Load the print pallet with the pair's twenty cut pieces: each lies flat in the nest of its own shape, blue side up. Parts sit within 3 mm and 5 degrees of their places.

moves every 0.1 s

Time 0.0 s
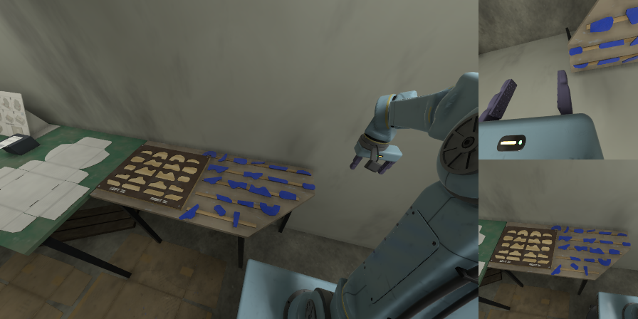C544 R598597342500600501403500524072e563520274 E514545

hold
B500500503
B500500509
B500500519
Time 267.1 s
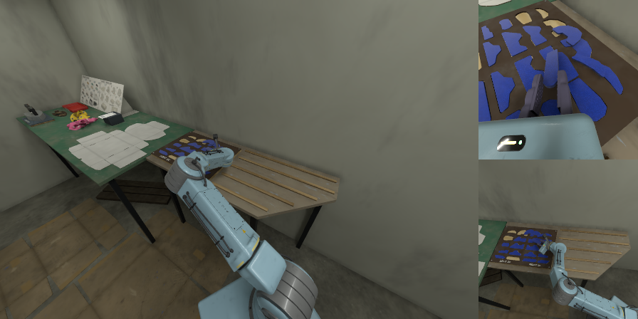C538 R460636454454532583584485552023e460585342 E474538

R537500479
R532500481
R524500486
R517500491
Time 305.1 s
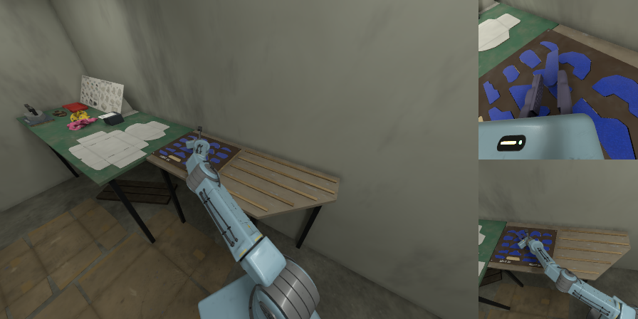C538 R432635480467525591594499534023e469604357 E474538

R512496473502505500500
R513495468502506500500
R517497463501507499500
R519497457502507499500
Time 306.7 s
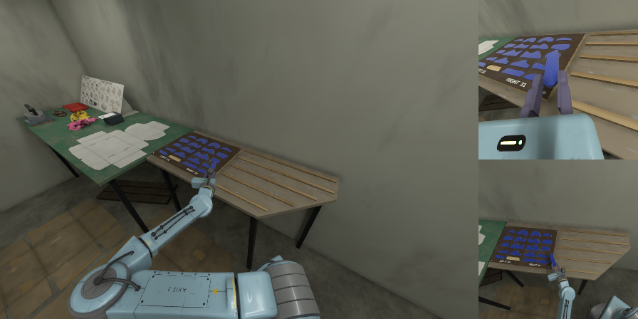C538 R471633394509504600600500491023e429612275 E474538

R515538465504505499500
R511539476503504500500
R507530487
R503513495
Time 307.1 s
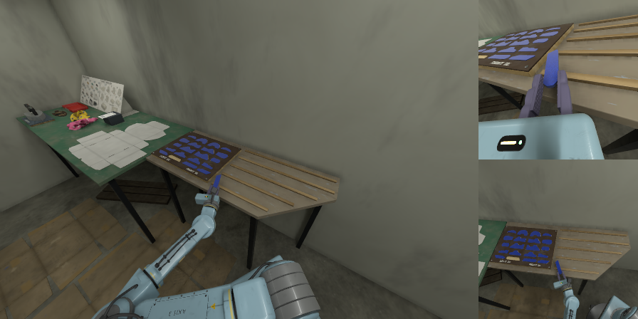C538 R475646385514500599599500486023e431634263 E474538

hold
hold
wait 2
R499501500
Re500499500
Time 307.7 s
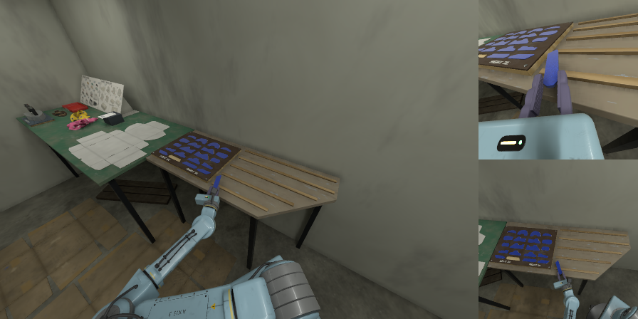C538 R475646385514500599599500486023e431634262 E474538

hold
hold
R500505500
R500508500
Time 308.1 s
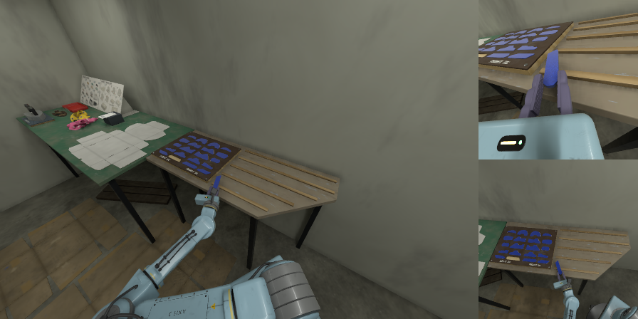C538 R474647385514500599599500486023e431635262 E474538

R500508500
R500507500
R500504500
R500502500
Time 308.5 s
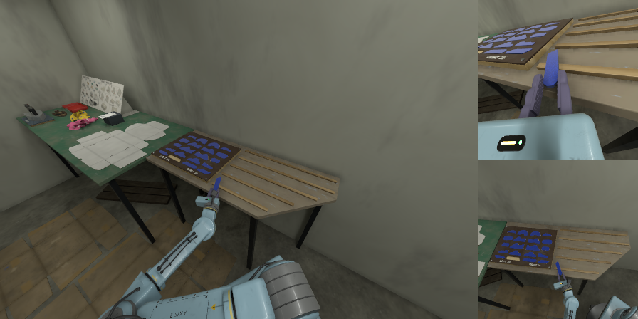C538 R474650385514500599599500486023e431638262 E474538

hold
R500501500499500500510
R500501500499500500505
hold
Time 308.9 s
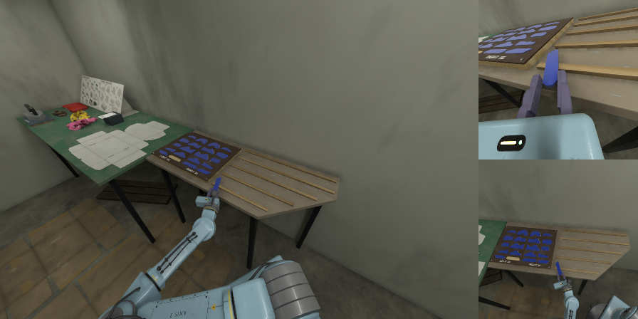C538 R474651385514500599599500486026e431638262 E474538

hold
hold
R501500500
R502499500
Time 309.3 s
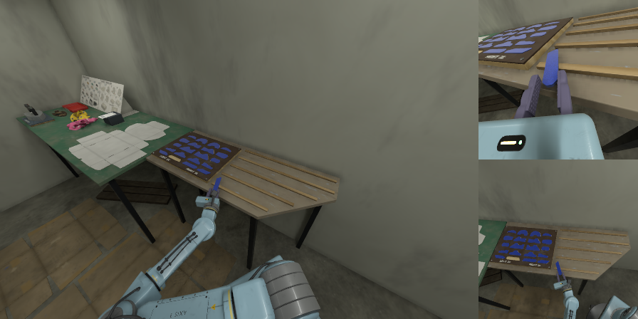C538 R474651385514501599599500486028e431638262 E474538

hold
hold
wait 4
R500499500
hold
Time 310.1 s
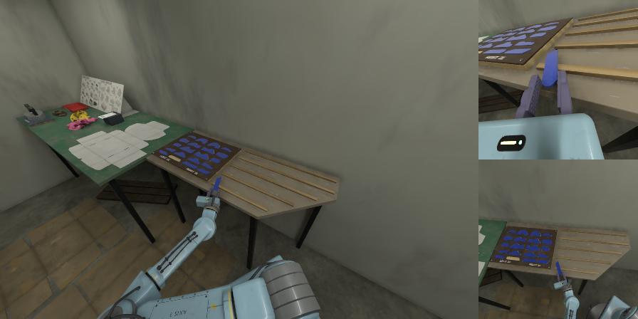C538 R475650385514501599599500486028e431638262 E474538

hold
hold
R500494499
R500488500500500501503
R500480501497500506500
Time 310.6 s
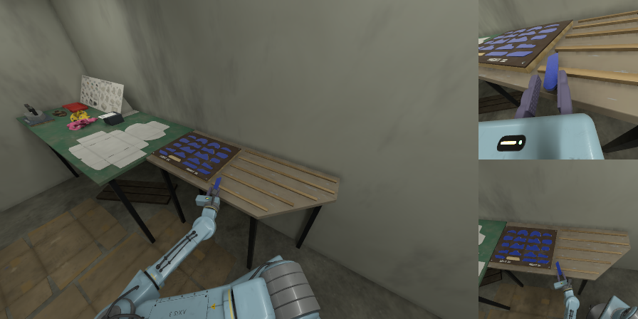C538 R475648384514501599599500486028e431635262 E474538

R500475503493500512500
R500479504489502520500e500417516
R499488505486504525500e508419518
R498495506484506528500e515421522
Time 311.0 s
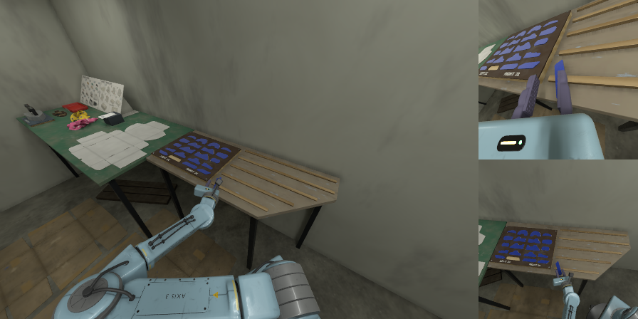C538 R475639386514519597595525482031e431602269 E474538

R499498506483508530500e522421525
R499500505483510530500e528426527
R499501505484511527500e532434527
R499501505484512524500e539437531
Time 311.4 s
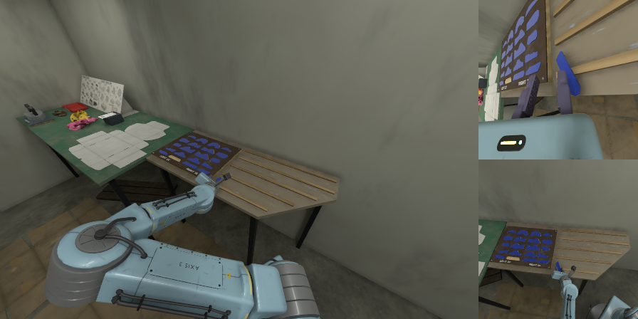C538 R474639389512548587573555459031e442571280 E474538

R499501504483515524500
R498501504482518525500
R498502504482519524500
R498502503482520522500
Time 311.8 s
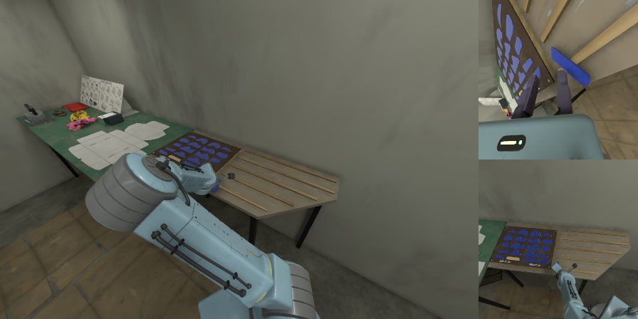C538 R474639390510570571542561433031e464547297 E474538

R498501503482521520500
R498501503481524519500
R498501503479527518500
R498501503478530516500
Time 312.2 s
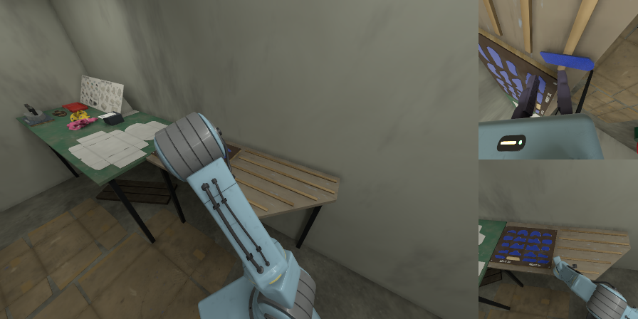C538 R473640392506591541492542410031e483538313 E474538

R498500503477532514500
R497501503476532511500
R498500503475533509500
R498500503475534505500
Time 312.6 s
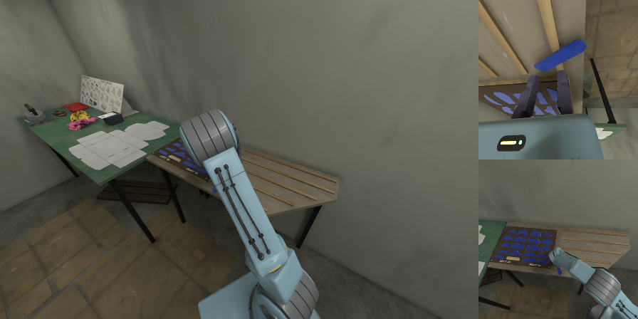C538 R472639393501600505444505417031e487543325 E474538

R498499503475534502500
R498499504474533498500
R499498504474533495500
R498500503473532491500
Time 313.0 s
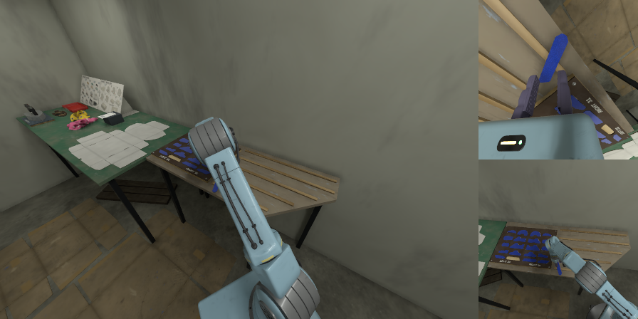C538 R471638395496595469411482458031e485554339 E474538

R498501503473530489500
R499506504474527488500
R499510503477523487500
R499513502482517489500
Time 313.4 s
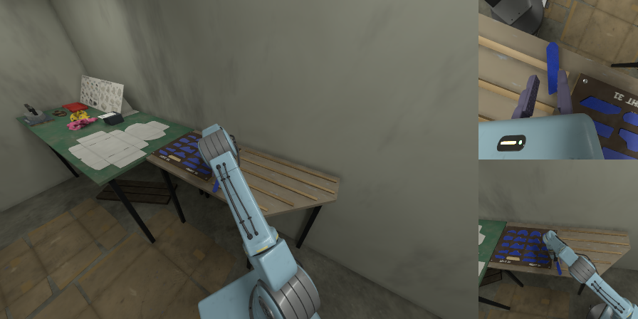C538 R471639396492581442401489499031e486569353 E474538

R499513501487511492500
R500510501493506495500
hold
hold
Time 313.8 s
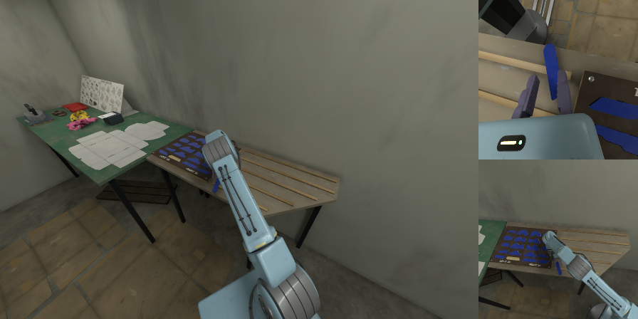C538 R470643397490572431401501515031e486576357 E474538

hold
R500507500499499501500e496506501
R500513500
R500514500
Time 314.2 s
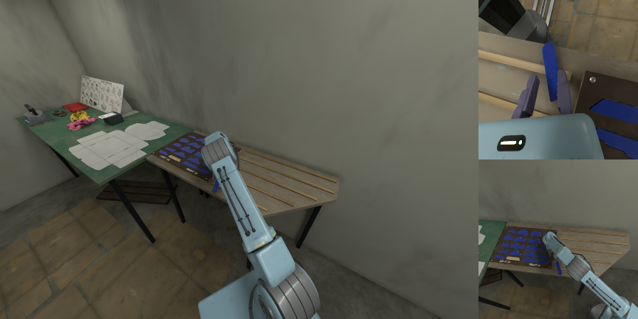C538 R470646397490571430401500514031e485578358 E474538

R501510499
R500507500
R500505500
R500502500
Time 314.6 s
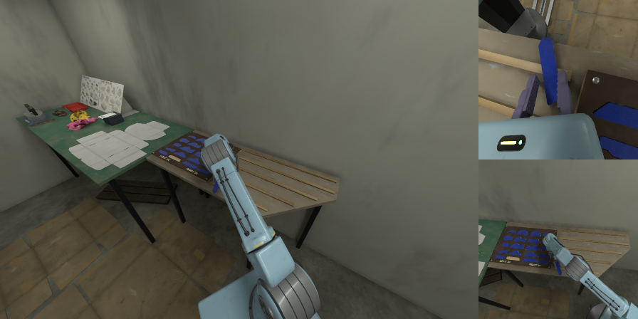C538 R470649397490571430401500514031e484580359 E474538

hold
R500500500499500500490
hold
hold
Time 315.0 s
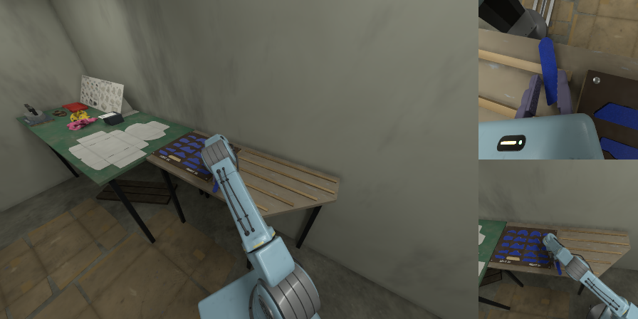C538 R470649397490570430401500514024e485581359 E474538

hold
hold
R500500500500500500497
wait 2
R500494500
R499487501501501499500
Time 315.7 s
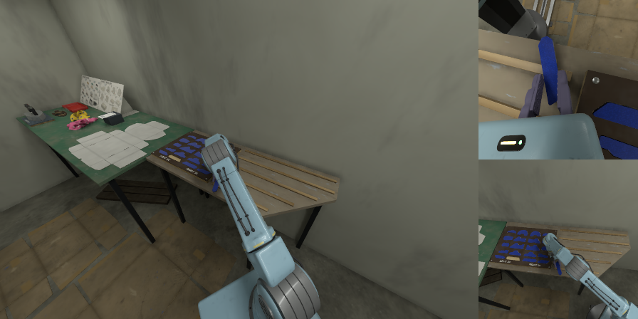C538 R470648397490570430401500514024e485580359 E474538

R493479506504506497500
R485475512506511494500
R475478519509519492500
R468485525512525490500
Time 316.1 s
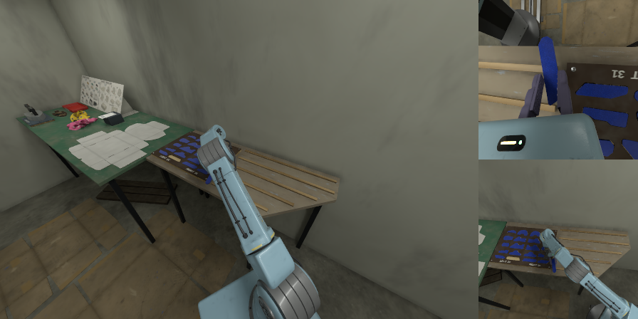C538 R464639402485577438405506530024e483577356 E474538

R463490529513531490500
R460493532513535492500
R458494533512537495500e476517493
R458496534511537497500
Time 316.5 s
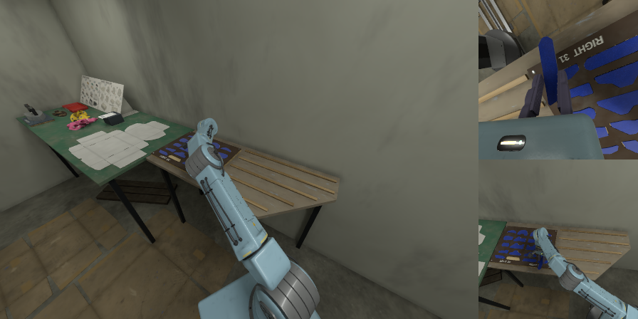C538 R445635416469590468437506577024e474582352 E474538

R458498534509538500500
R459499534508539503500
R459502534507539507500
R459504534506538510500
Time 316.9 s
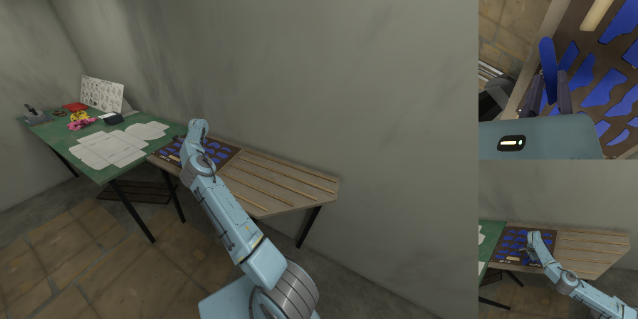C538 R427635430455589499488495599024e467590351 E474538

R459506534504537512500
R460507533503536515500
R463509531503532516500
R469509527502527516500
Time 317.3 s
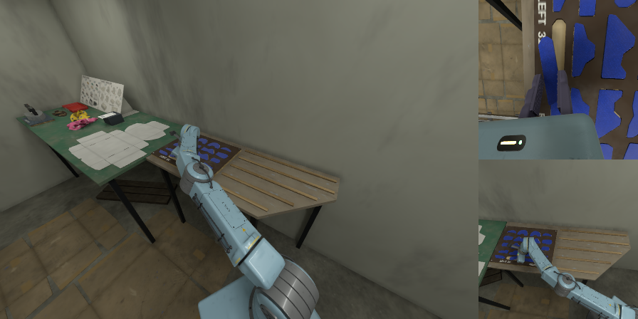C538 R410638443444578527538495593024e464599352 E474538

R478510520501520513500
R485510514501513509500
R492506508501507505500
hold
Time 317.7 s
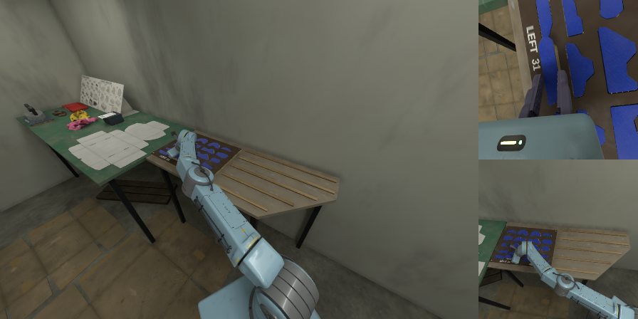C538 R405641448441572537553500585024e464605353 E474538

hold
hold
R500506500
R500510500
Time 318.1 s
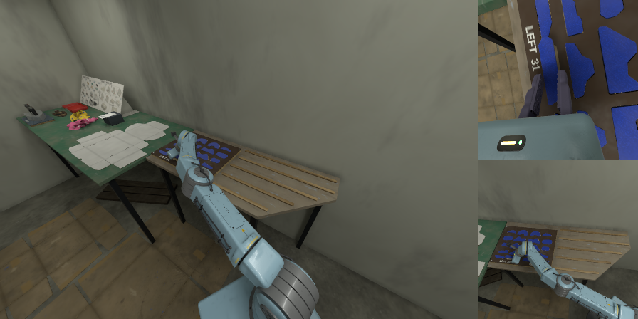C538 R404642448441571538553499585024e464605353 E474538

R500510500501500501500
R501507500
R500506500
R500506500
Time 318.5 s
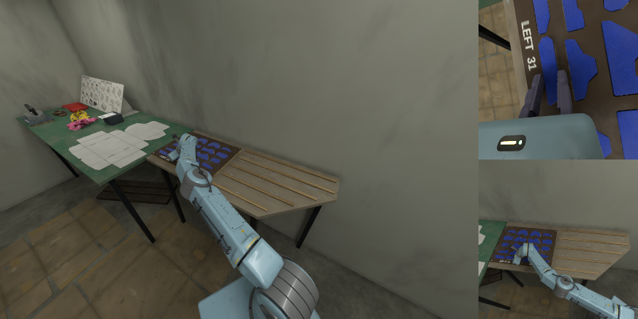C538 R405645448440570538553499585024e463606352 E474538

R500504500
hold
hold
R500501501
hold
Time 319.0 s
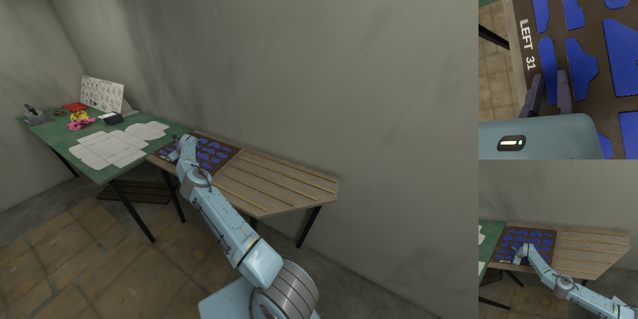C538 R404646448440570538553499585024e463607352 E474538

R501501500
R501501500
hold
hold
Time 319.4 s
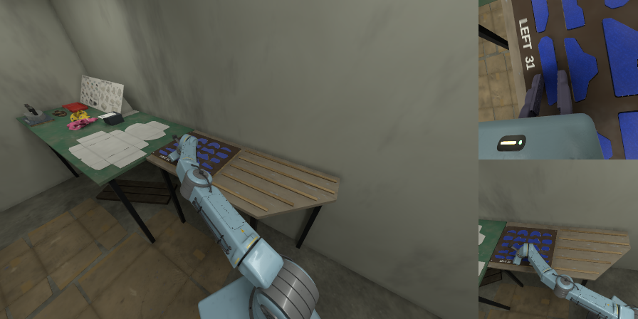C538 R405646448440570538553499585024e463607352 E474538

R500501500500500500505
hold
hold
hold
R499500500
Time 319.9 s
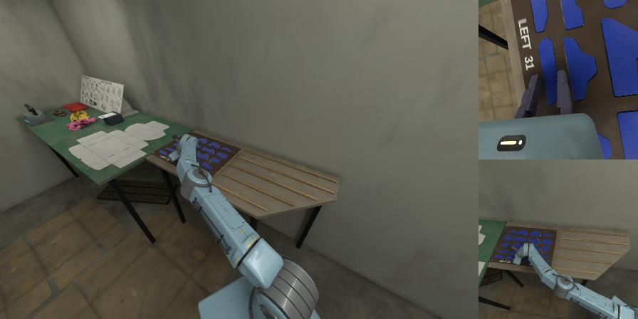C538 R405646449440570538553499585028e463607352 E474538

hold
R500499501
hold
hold
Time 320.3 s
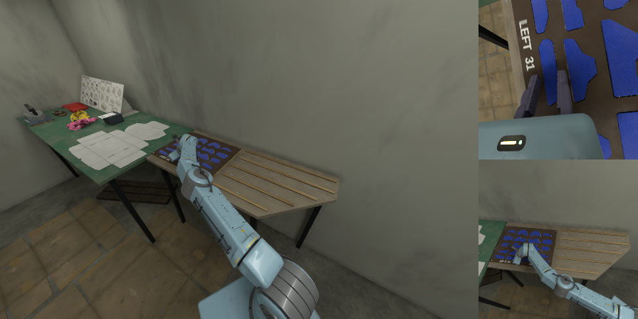C538 R405646449440570538553499585029e463607353 E474538

hold
R500495500e499501498
R500488498500500500540
R499484489500499500540
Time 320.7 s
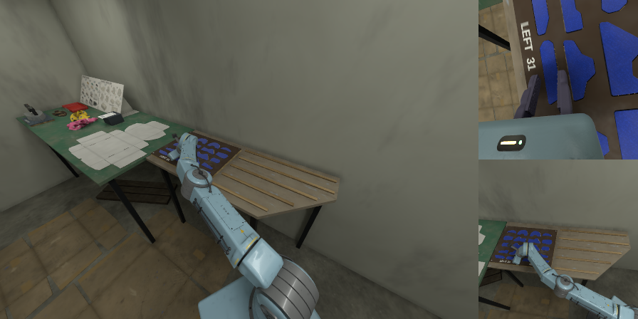C538 R405644448440570538553499585031e463607352 E474538

R499483478500498500540
R498487465500496500530
R498493456500495499500
R498496449499495499500e475470453
